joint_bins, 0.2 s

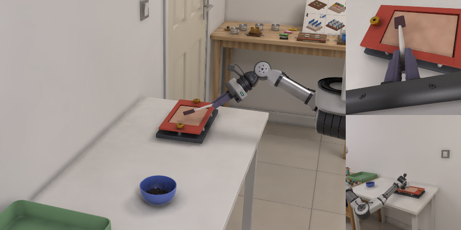R joints 104 65 -71 103 100 -67 -37, 683 -331 103, 72 38 -58, 47 -88 0, 8. Torso joints 568. Base. Camera 277 1358 825, 30 -86 -41, -95 -33 0

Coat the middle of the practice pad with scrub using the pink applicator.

128 128 128 127 129 128 127 1 128 128 128 128
